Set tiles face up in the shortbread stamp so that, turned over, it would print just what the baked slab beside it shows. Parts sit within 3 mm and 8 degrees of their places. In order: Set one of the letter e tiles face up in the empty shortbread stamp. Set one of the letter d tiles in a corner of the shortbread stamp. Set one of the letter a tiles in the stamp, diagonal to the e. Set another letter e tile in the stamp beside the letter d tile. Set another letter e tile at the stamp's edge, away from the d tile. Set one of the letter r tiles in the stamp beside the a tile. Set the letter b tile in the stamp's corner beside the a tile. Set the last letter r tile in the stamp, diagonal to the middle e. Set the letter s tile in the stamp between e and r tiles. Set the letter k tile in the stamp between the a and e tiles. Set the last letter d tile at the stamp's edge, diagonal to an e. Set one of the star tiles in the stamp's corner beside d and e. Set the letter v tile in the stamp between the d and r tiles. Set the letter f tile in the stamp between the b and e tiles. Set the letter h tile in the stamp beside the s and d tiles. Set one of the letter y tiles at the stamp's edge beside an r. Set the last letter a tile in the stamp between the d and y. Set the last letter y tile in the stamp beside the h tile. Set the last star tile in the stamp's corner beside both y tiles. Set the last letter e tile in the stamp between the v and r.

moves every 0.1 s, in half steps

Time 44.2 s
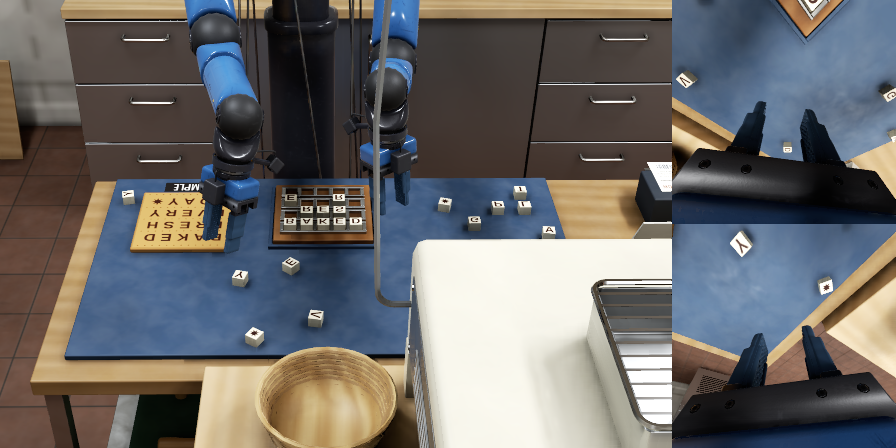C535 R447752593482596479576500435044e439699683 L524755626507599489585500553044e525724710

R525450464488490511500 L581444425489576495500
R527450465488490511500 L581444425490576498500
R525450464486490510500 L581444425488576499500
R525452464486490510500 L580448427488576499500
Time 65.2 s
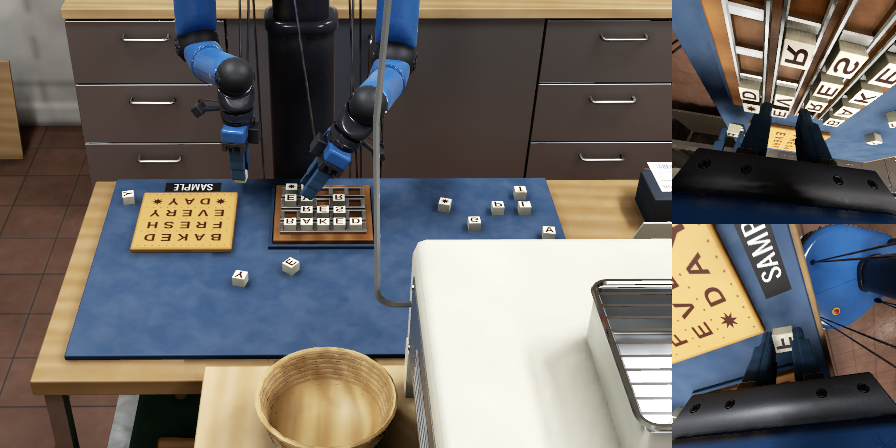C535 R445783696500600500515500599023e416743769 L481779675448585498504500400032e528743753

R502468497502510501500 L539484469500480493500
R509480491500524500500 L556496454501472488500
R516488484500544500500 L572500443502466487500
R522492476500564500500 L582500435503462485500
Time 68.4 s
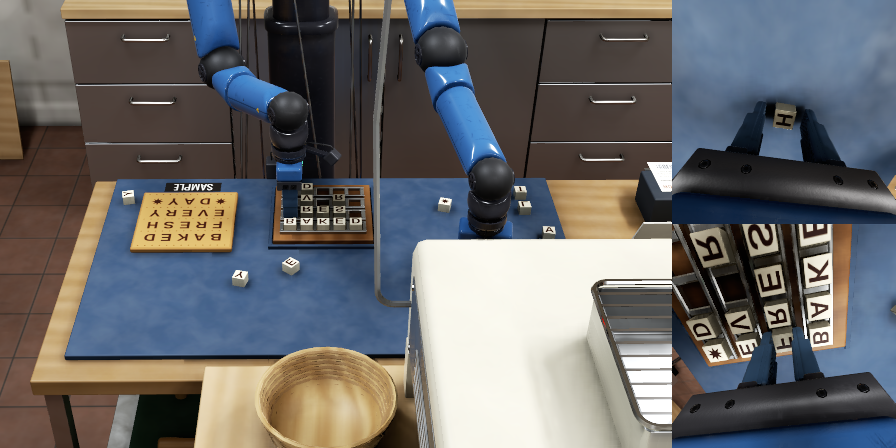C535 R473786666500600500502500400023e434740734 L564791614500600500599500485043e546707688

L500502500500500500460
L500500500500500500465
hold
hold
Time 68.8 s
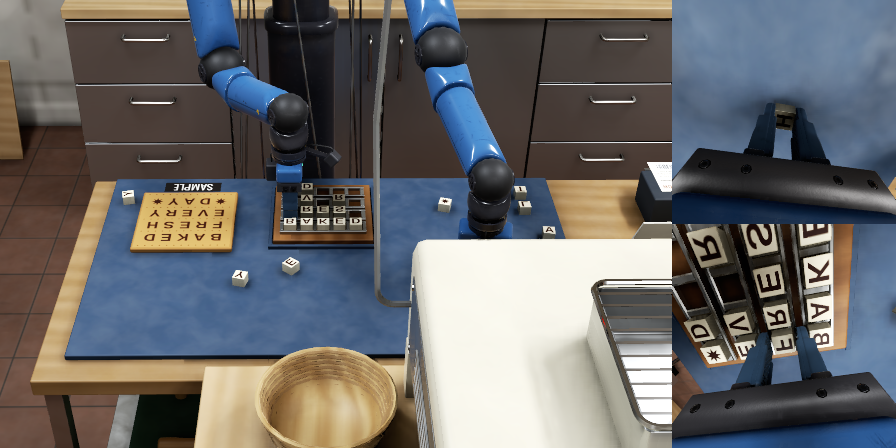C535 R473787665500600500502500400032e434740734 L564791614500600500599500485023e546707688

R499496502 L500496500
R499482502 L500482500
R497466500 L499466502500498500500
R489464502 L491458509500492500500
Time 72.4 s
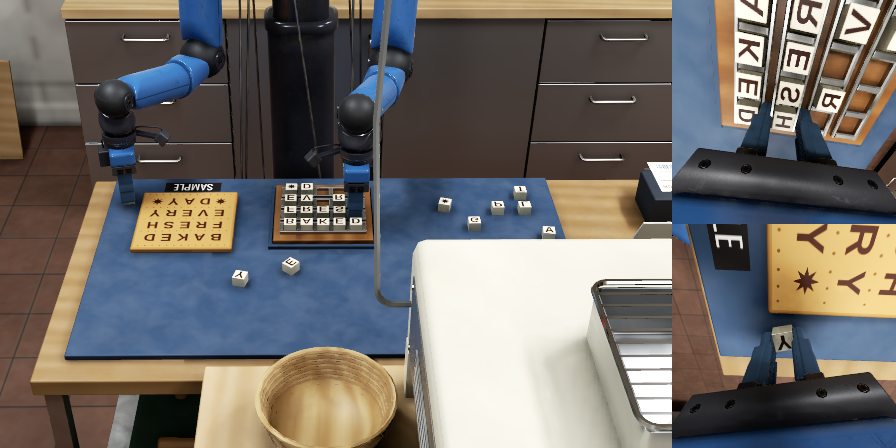C535 R386790684500600500525500403023e421744755 L506787666499600500498500600032e525742743

R500496500 L500496500
R500482500 L500480500
R500466500 L502466501
R500458500 L510464500
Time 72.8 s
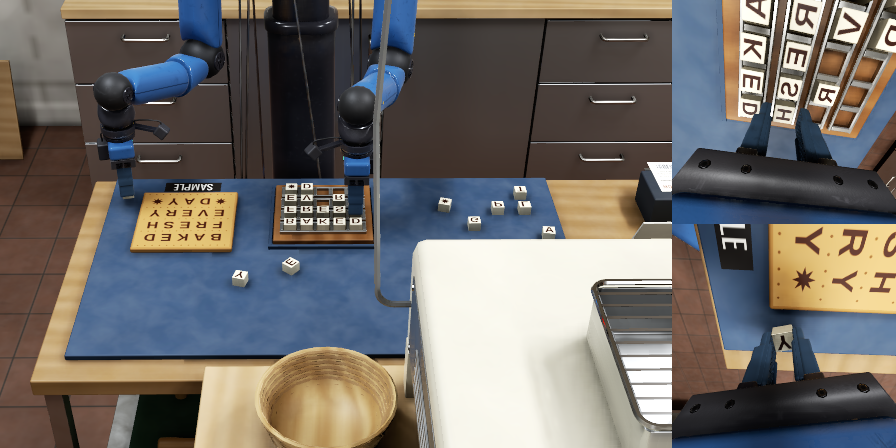C535 R386785684500600500525500403023e421744755 L506782666499600500498500600032e525742742

R503458500 L524470497500500500512
R514468500502496501500 L545482495
R530480502502490501500 L566494493501502498500
R558490501500480500500 L585498491
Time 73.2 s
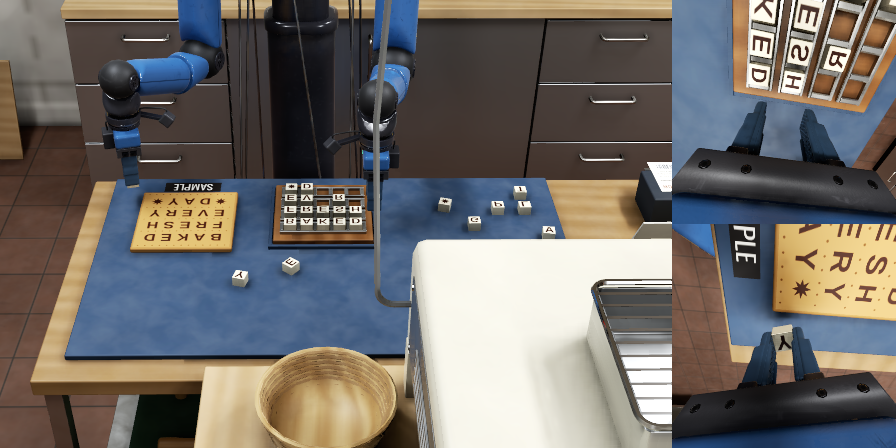C535 R390780684499600500528501404023e421744754 L515779665500600500499500600043e527742741

R585496501500470500500 L596498489500504500500
R608500502501462498500 L598500488
R621500501500458497500 L598500488498504499500
R625500502500456497500 L600500487
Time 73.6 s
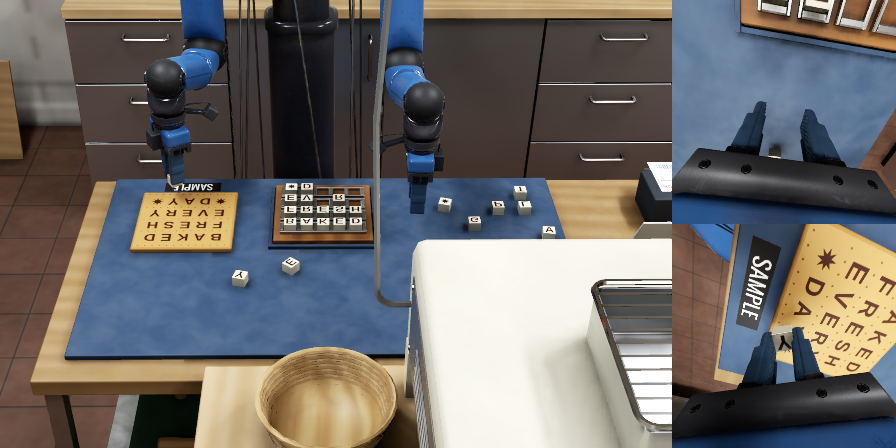C535 R412779685499600500553501415023e422744760 L537779663499600500501500600044e531742740

R625502502500456497500 L597500487501504498500
R628502502501456498500 L597502487
R628500502501456498500 L597504487498502499500
R626500500500456497500 L597504487498504499500
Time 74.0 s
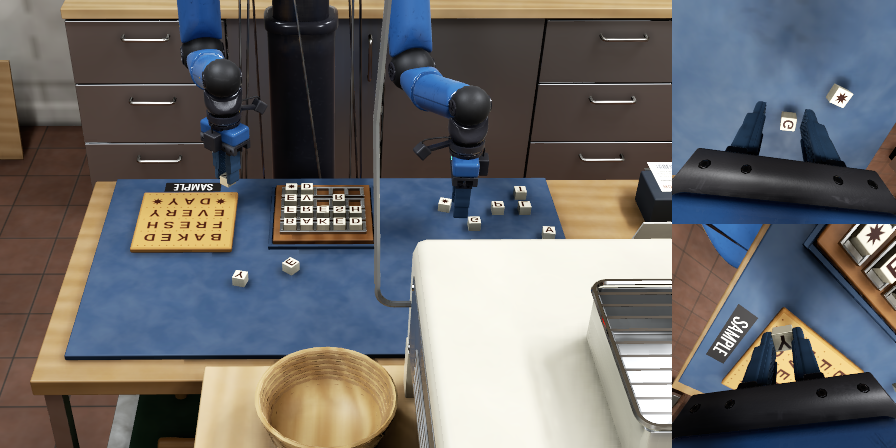C535 R443779686499600500580501441023e420744759 L561780660499600500504500600044e536740735

R626500500500456497500 L598504488
R628500502501456498500 L598506488501502498500
R629500500501456498500 L598508488501504498500
R628500499501456498500 L597508487
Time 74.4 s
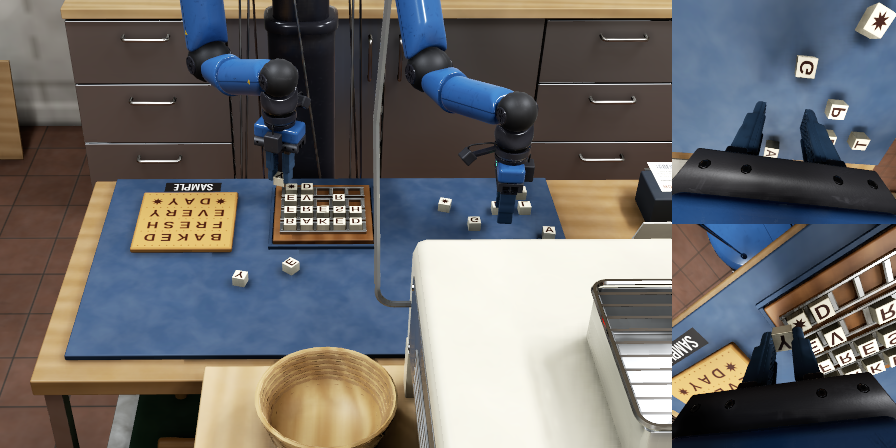C535 R470780687499600500595501470023e425743750 L583782658500600500507500600044e545737728

R625500499500456497500 L597508487498502499500
R615500500500460497500 L588506489498504499500
R599498501501466498500 L575506491
R570498500501476498500 L551504494
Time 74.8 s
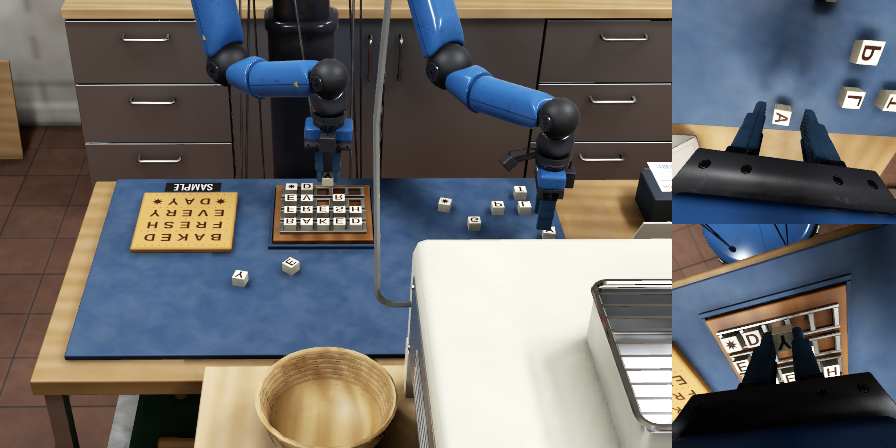C535 R492780687499600500600501495023e437741741 L599783656499600500509500600044e555732722

R542500500501486498500 L529502496
R517500500 L513498499
R503498500498498499500
hold
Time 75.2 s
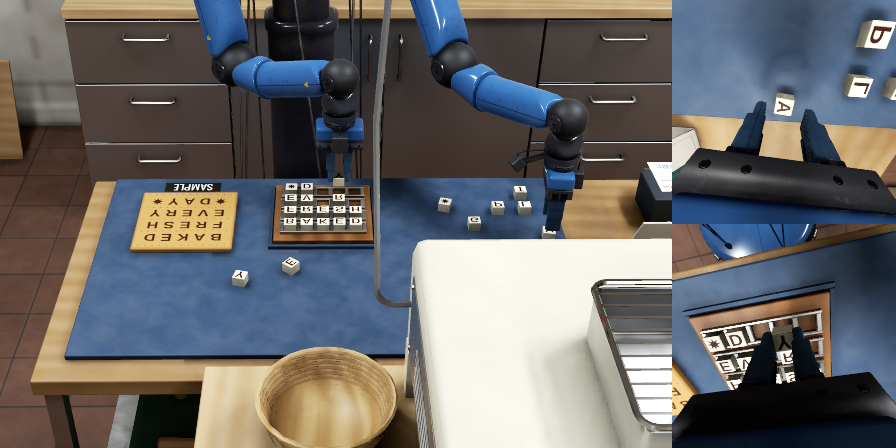C535 R497780687500600500600500502023e440740739 L603783655500600500509500600044e557730720

hold
R500514500 L498516499
R498526499 L498530499
R498528499 L499528502
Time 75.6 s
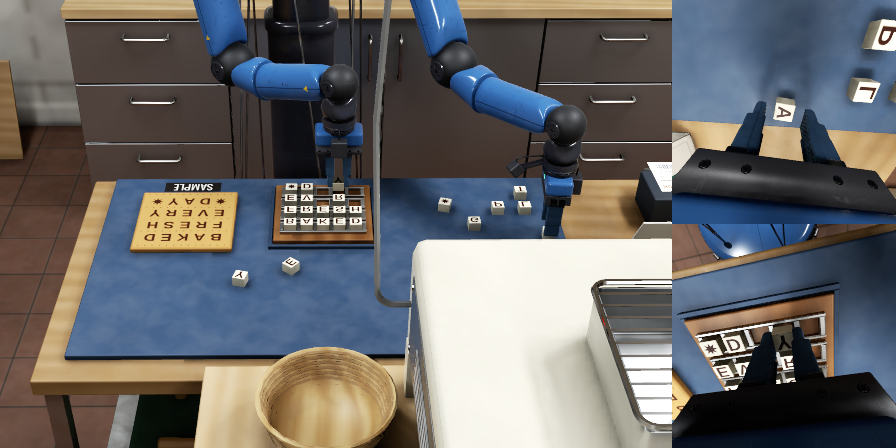C535 R497783687499600500600501502023e439740740 L603787655500600500509500600044e557730720

R498522499501500498500 L499520502
R499516502 L500516500
R499512502500500500510 L500512500500500500460
R499506502499500502509 L500504500500500500460
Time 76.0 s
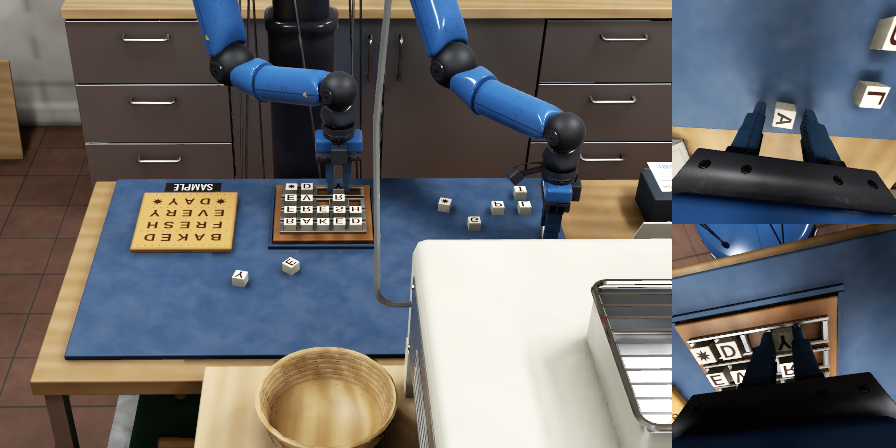C535 R497786687500600500600500502023e439740740 L603791655500600500509500600044e557730720

L500500500500500500460
L500500500500500500462
hold
R500500500
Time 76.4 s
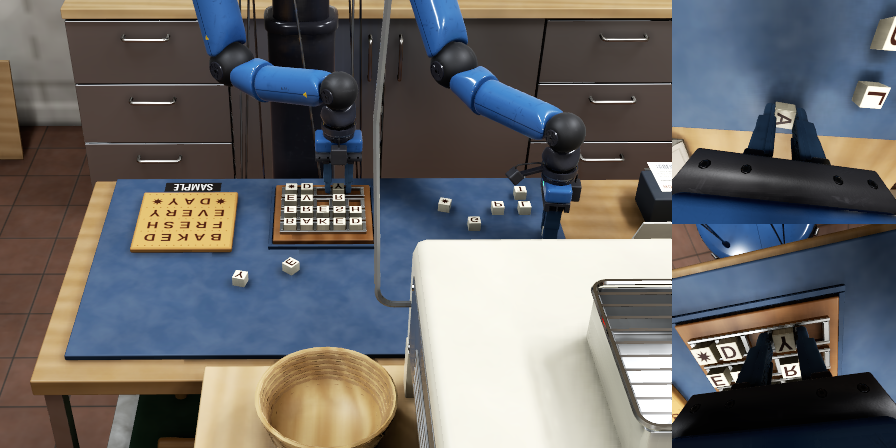C535 R497787687500600500600500502032e439741740 L603791655500600500509500600023e557730720

R500498500 L500496500
R500482500 L499482502
R498466499 L497466500500502500500
R496466492501496498500 L488458504500510500500
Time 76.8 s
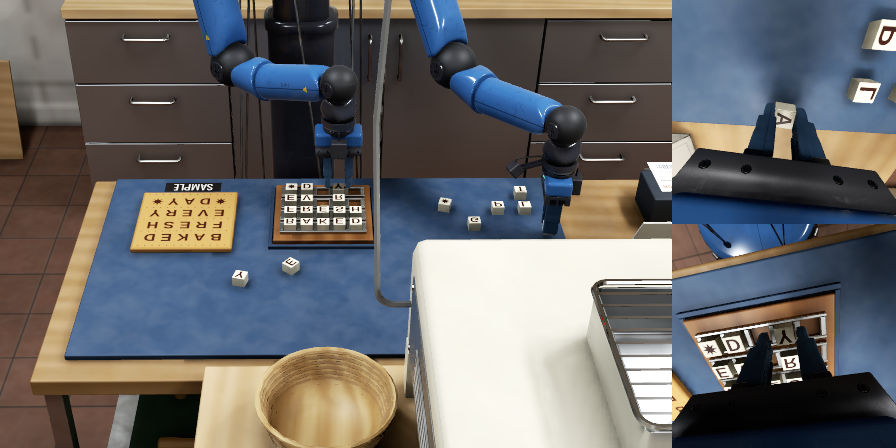C535 R497782687500600500600500503032e439740740 L603786655500600500510500599023e557730720

R490474483500490500512 L472456509500522500500
R477484467500482500500 L447466517500540500500
R467492453500476500500 L424476522500558500500
R458498441500468500500 L400486528502574501500
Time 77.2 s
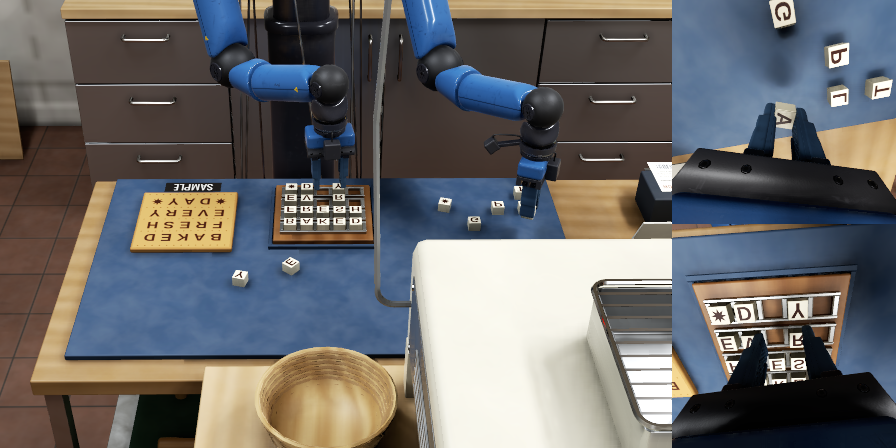C535 R492779678500600500598500518044e440740737 L589779659500600499544500590023e550735726

R454498434500464500500 L388492531502584501500
R453498431500464500500 L384496534502588501500
R453498431500462500500 L384496534502588501500
R453498431499462502500 L386496535500588500500
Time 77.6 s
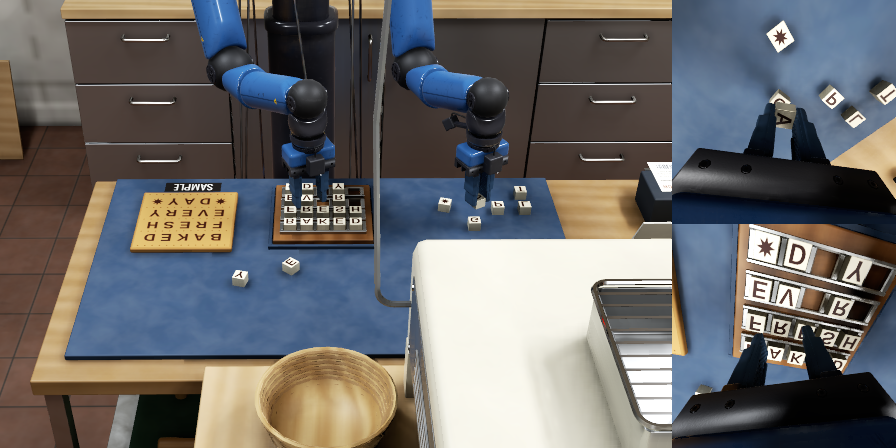C535 R481779663500600501589499545044e439738729 L564778666501600500590500544023e538740736

R452500432499462502500 L386498535499590502500
R452502432500462500500 L384500534500590503500
R453502431500464500500 L384500534502588501500
R453504431497464500500 L384502534502588501500
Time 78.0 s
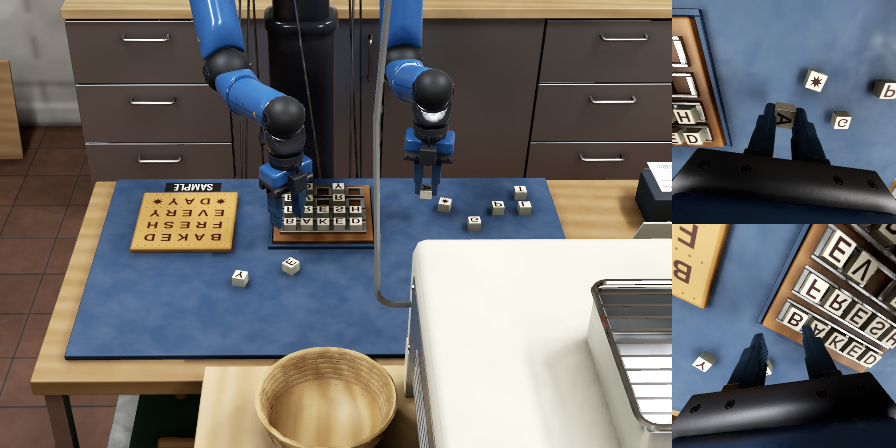C535 R471780647500600501573499568044e439734720 L539777673501600500597499478023e531743748

R453506431497462500500 L384504534502588501500
R453506431500462500500 L384504534499588502500
R453504431500462500500 L384504534499590502500
R453506431500462500500 L383506535502590501500
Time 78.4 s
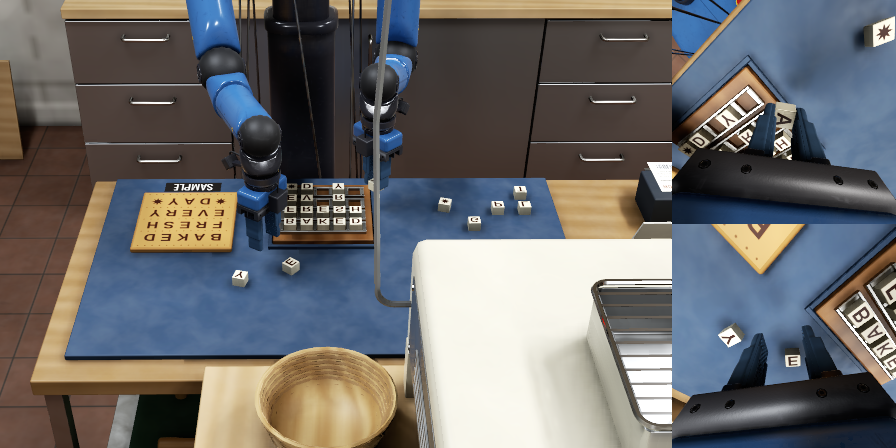C535 R462781634500600501554499584044e437729709 L517778679501600499569499427023e528744755

R454508434498464499500 L384506534502586501500
R457508439497466500500 L396506530502580501500
R463506448499470502500 L410504525500568503500
R475502463500480500500 L436504519500548503500
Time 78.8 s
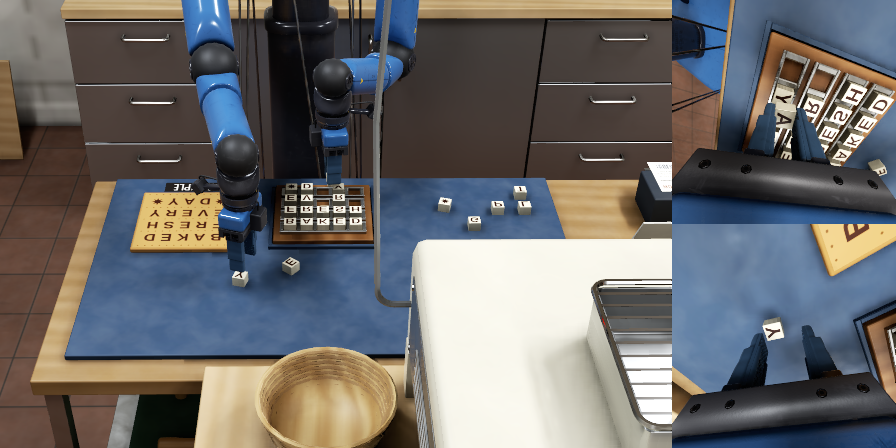C535 R452783619500600501529499596044e435721698 L493779686500600500512500401023e527744755

R486500478498488499500 L460504511499530502500
R494500491 L481502503500514500500
hold
L500498500
hold
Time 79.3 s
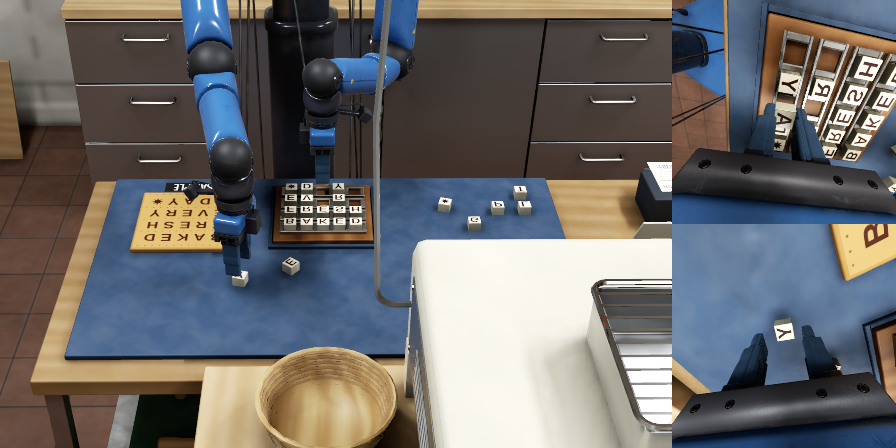C535 R451783617500600500525500597044e434719695 L489779687500600500502500400023e526743754

R500502500 L500502500
R503516500 L500516500
R503528500 L503528500
R502528501 L503528500
